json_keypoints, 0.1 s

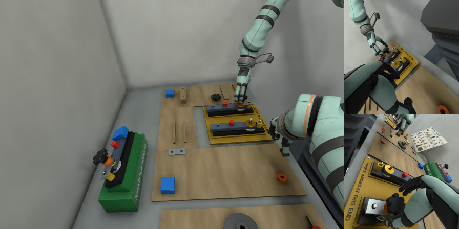R 307 -335 81, 0 0 -100, 53 84 0, 57, tips 12 4 104, 20 74 105, 5 74 105. L 290 -55 98, -1 0 -100, 1 100 0, 30, tips 13 -10 91, 13 -69 91, 5 -36 62. Base. Camera 528 300 501, 8 -79 -60, -99 -2 -11
{"right": {"points": [306.7, -334.9, 201.3, 285.9, -367.3, 81.2, 327.2, -302.1, 81.3], "thumb": [11.9, 4.4, 104.0], "index": [19.9, 74.0, 105.4], "middle": [5.2, 74.2, 105.2]}, "left": {"points": [291.4, -54.6, 218.1, 290.4, -29.9, 98.1, 290.2, -79.6, 98.1], "thumb": [12.5, -10.0, 91.1], "index": [13.0, -68.5, 91.2], "middle": [5.2, -36.3, 62.4]}, "base": [0.0, 0.0, 0.000]}

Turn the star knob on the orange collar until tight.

{"right": {"points": [305.6, -335.2, 201.0, 290.1, -370.4, 81.0, 321.4, -300.1, 81.1], "thumb": [12.1, 4.4, 104.1], "index": [19.8, 74.2, 105.4], "middle": [4.9, 74.6, 104.9]}, "left": {"points": [291.4, -54.6, 218.1, 290.5, -29.8, 98.1, 290.2, -79.7, 98.2], "thumb": [12.5, -9.9, 91.1], "index": [12.9, -68.6, 91.2], "middle": [5.2, -36.1, 61.8]}, "base": [-0.1, 0.0, 0.000]}
